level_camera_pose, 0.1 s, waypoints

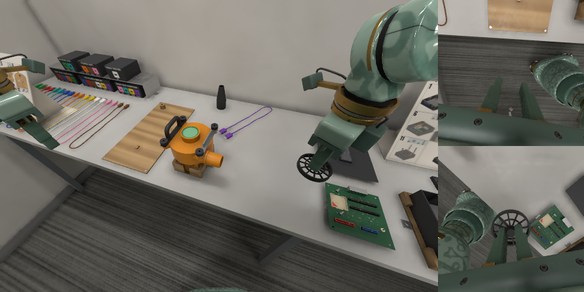R 201 266 198, 1 100 -1, 77 -1 64, 14. L -396 270 261, 1 100 0, 88 -1 -48, 30. Base. Head 0 48. Camera 1292, 0 74 67, 100 0 0
R550567299501600499577499564014 L401567315501600500588499452030 B500500500 E500500

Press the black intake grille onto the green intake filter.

R550565299502600500577498564000 L401568315 B500500501 E497499
